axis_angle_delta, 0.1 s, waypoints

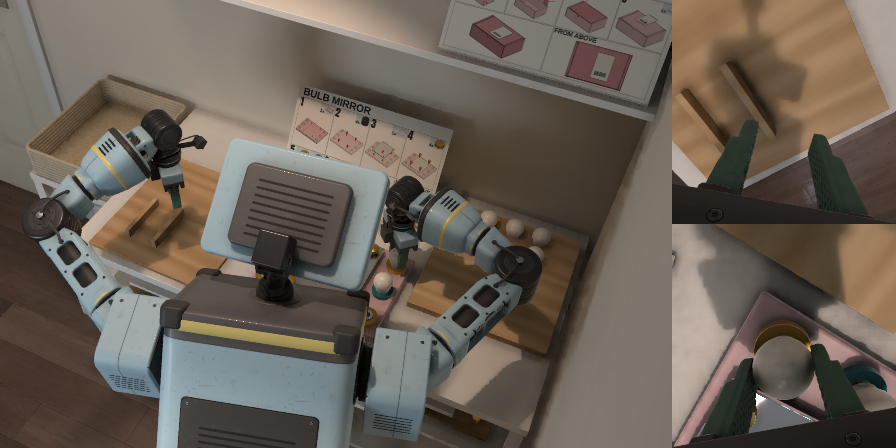R 528 -211 64, -1 -1 -100, -89 -46 1, 44. L 525 337 174, 1 0 -100, -87 -49 -1, 43. Base. Camera -674 -225 1470, 67 9 -74, 16 -99 2

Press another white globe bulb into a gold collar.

right position: 0.0 0.0 0.0; rotation: 0.01 -0.56 0.83 0.6; gripper: 5.5
left position: 0.0 -0.1 0.0
base: 0.0 0.0 0.0
